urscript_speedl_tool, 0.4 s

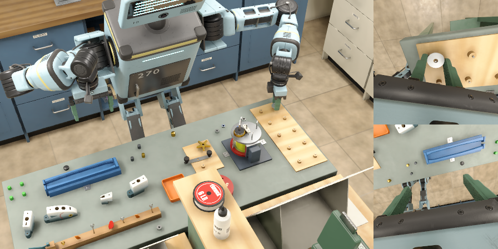R -338 1135 1191, -1 100 -1, -93 -1 -38, 110. L 349 1402 1504, 0 100 0, 4 0 -100, 34. Base. Camera 1424, -1 71 70, 100 2 0

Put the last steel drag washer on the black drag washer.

speedl(in_tool([0.000, 0.000, 0.000, 0.00, 0.00, 0.00]), a=5) # right
rq_move(0) # right
speedl(in_tool([-0.069, 0.088, -0.124, 0.00, 0.00, 0.00]), a=5) # left
rq_move(198) # left
set_base([0.000, 0.000, 0.000])
